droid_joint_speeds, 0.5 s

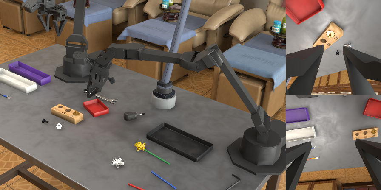R joints 28 -21 98 -1 103 29, 272 -360 292, 0 -1 -100, 2 100 -1, 66. L joints 66 39 52 -1 62 18, 318 -104 133, 19 -41 -89, 76 64 -13, 28. Camera 1241 920 869, -68 -56 -47, -65 76 4

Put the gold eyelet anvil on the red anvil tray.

[0.00, 0.00, 0.00, 0.00, 0.00, 0.00, 0.00, 0.03, 0.16, 0.21, -0.02, -0.79, -0.61, 0.57]
